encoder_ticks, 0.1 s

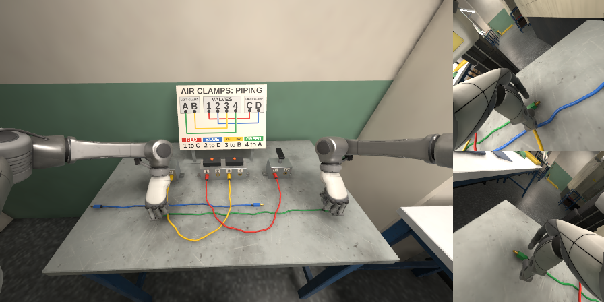R joints 76 72 -102 86 -66 91 22, 475 -398 27, 0 -1 -100, -100 0 0, 14, tips 16 29 122, 18 72 124, 7 47 80, -11 44 71. L joints 76 58 -96 92 -63 87 42, 469 237 27, 1 0 -100, 100 1 1, 14, tips 16 -29 122, 18 -72 123, 7 -47 80, -11 -44 71. Torso joints 718. Base. Camera 143 -3 578, 78 -2 -63, -2 -100 0
2912,2863,885,3026,1302,3084,2295,14,16,29,122,18,72,124,7,47,80,-11,44,71,2915,2705,954,3098,1332,3041,2531,14,16,-29,122,18,-72,123,7,-47,80,-11,-44,71,718,0,0,2048

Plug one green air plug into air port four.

2897,2853,885,3012,1300,3075,2282,14,16,30,122,18,73,123,7,47,79,-11,44,71,2903,2695,950,3083,1326,3037,2521,14,16,-29,122,18,-72,124,7,-47,80,-11,-44,71,718,0,0,2048
